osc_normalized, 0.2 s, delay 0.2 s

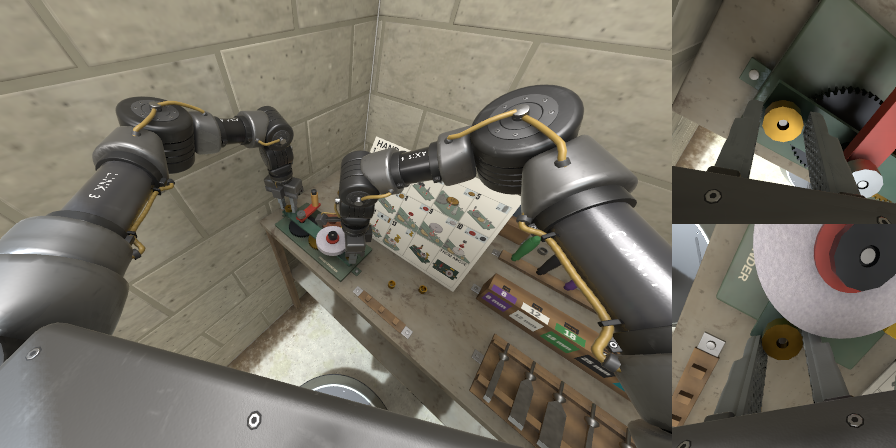R 485 46 68, 0 0 -100, 97 23 0, 29. L 629 292 68, 0 -1 -100, -17 -99 1, 33. Base. Camera 126 17 617, 64 14 -76, 21 -98 0

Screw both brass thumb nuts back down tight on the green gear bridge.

[-0.014, 0.004, 0.000, -0.003, 0.001, -0.627, 1.00, -0.003, -0.001, 0.004, 0.000, 0.001, -0.616, 1.00, 0.000, 0.000, 0.000]
